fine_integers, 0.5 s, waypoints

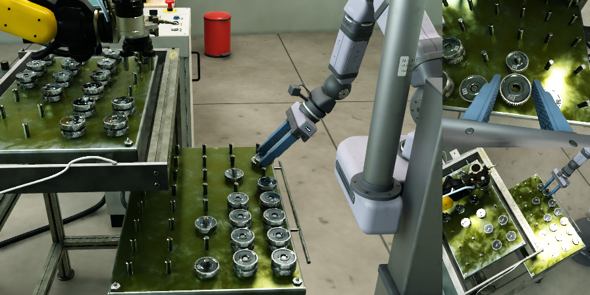R 390 293 773, 0 67 -74, 100 -1 0, 54. Camera -817 461 1452, 88 -4 -47, -4 -100 0
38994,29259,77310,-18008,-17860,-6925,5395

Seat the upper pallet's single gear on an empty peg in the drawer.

38960,29263,76058,-18021,-17856,-6920,4395
